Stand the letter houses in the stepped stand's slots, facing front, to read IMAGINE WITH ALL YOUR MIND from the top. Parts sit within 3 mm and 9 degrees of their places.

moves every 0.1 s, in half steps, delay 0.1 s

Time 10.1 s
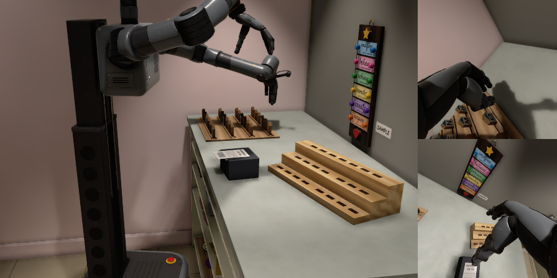C518 R538542636500600501600500491096t517487622i529606624m506607625r482607621e487517555 L574618764499600500481500402021t517472623i525435625m506434625r487460566e481557759

L500500500
hold
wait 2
Le494528493
Le491552486
Le490558481
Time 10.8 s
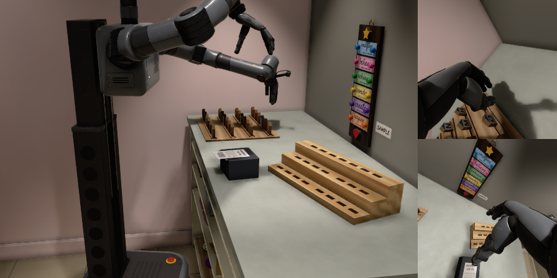C518 R538542636500600501600500491096t517487622i529606623m506607625r482607621e487517555 L574618764499600500481500402021t517472623i525435625m506434625r487460566e480562758

Le492554477
L500500500e494554472
Le495552468
L500500500501500498500e497550464
L499500502e499544463
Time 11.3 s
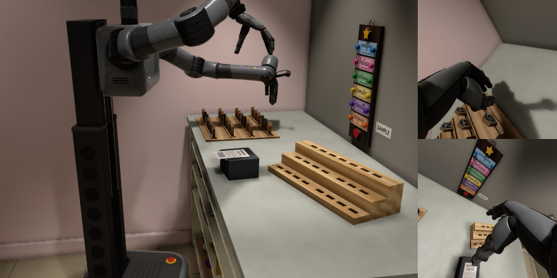C518 R538542636500600501600500491096t517487622i529606624m506607625r482607621e487518555 L575618764500600500481500402021t517472623i525435625m506434625r487460566e479576750

Le501526475
hold
hold
L492500510500512500500
L483502521500528500500
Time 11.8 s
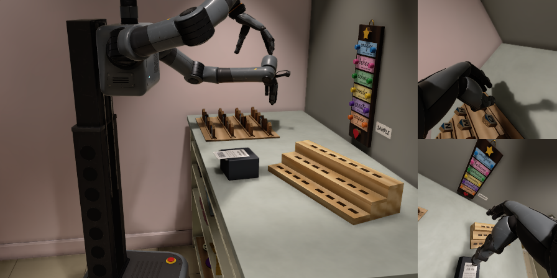C518 R538542636500600501600500491096t517487622i529606623m506607625r482607621e487517555 L574619765500600500478500403021t517472623i525435625m506434625r487460566e478580748

L473504537500544500500
L465504546500556500500
L457504554500568500500
L454504557501574498500
L453506559501576498500
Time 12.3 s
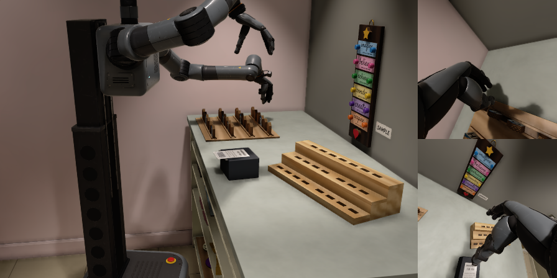C518 R538542636500600501600500491096t517487622i529606623m506607625r482607621e487517555 L564620777500600500430500428021t517472623i525435625m506434625r487460566e456577764

L453506559500576500500
L457506554500568500500e439446541
L465504546500558500500
L474502535500544500500
L484500524500530500500
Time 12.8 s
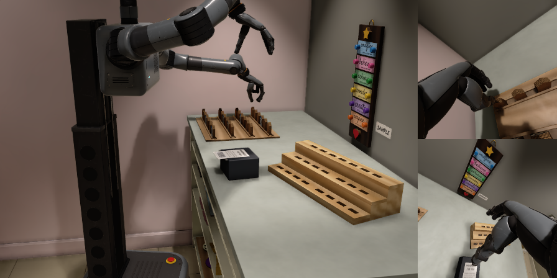C518 R538542636500600501600500491096t517487622i529606623m506607625r482607621e487517555 L554621790500600500402500478021t517472623i525435625m506434625r487460566e441565773

L490502513500516500500
hold
hold
hold
hold
L498518493500502500500
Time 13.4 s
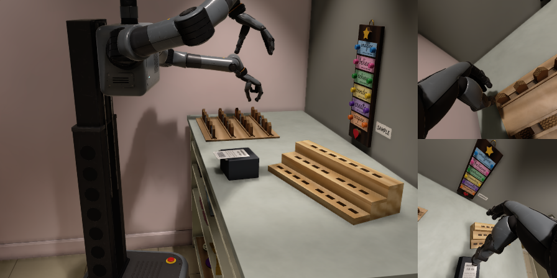C518 R538542636500600501600500491096t517487622i529606623m506607625r482607621e487517555 L553621792500600500401500485021t517472623i525435625m506434625r487460566e441564773

L497536486
L497546486500502500500
L499542491500502500500t500497500i500504500m500503500
L498532493t500495500i499506500m500505500
L499520497t500495500m500505500
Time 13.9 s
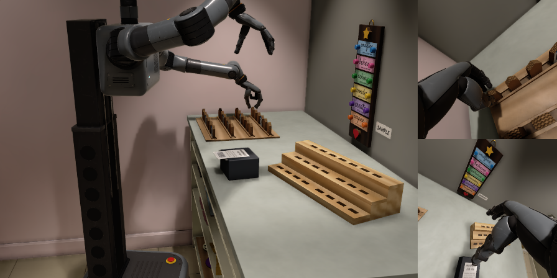C518 R538542636500600501600500491096t517487622i529606624m506607625r482607621e487517555 L552631789500600500401500487016t517470624i525438625m506437625r487460566e441568772

Lt500495500i499506500m500505500
L500502500t500496500i499506500m500505500
Lt500501500i500501500m500506500
Lt501491497i500505498m500504498r500500499
Lt502480493i499509496m500507496r500500497
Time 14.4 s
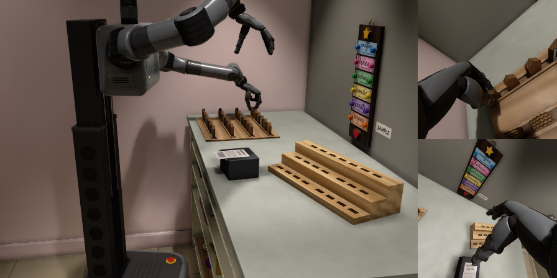C518 R538542636500600501600500491096t517487622i529606624m506607625r482607621e487517555 L552633789500600500401500487009t517468624i524442625m506442625r487460566e441569771

L500498500t503472489i499513495m500509494
L498482499t503474490i499513495r500500497
L495462496500502500500i499514495m500511495r500500497
L484446487500512500500
L471438480500522500500i499515494r500500497
